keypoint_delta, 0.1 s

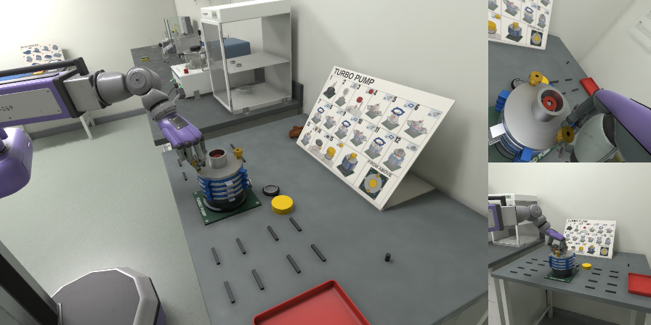R -165 362 585, -1 100 1, 78 1 -63, 16, tips 14 32 121, 24 63 123, 6 62 122, -9 30 76, -18 32 67. Base. Camera 516, -6 54 84, 99 11 0

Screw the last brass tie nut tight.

R501499500521501496481500503t505532484i497482494m500484493r500499496l502500496 B500500500
